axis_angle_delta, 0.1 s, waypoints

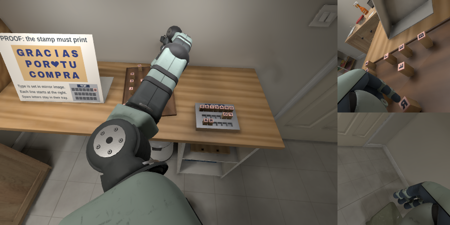R 398 -339 203, 0 0 -100, 94 -35 0, 81, tips 13 -10 103, 18 89 104, 3 90 105, -11 90 102. L 368 610 63, 1 0 -100, 99 15 1, 12, tips 12 -22 104, 13 -56 105, 6 -37 62, -8 -34 55. Base. Head 58 54. Camera 92 62 581, 31 49 -81, 85 -53 0

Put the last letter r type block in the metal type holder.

right position: 0.0 0.1 0.0; rotation: 0.21 -0.16 0.96 0.6
left position: -1.0 -0.3 -0.4; gripper: 1.5; thumb: 0.0 0.2 0.0; index: 0.0 -0.2 0.0; middle: 0.0 0.1 0.0; ring: 0.0 0.0 0.0
base: 0.0 0.0 -0.1
head: -0.1 0.0
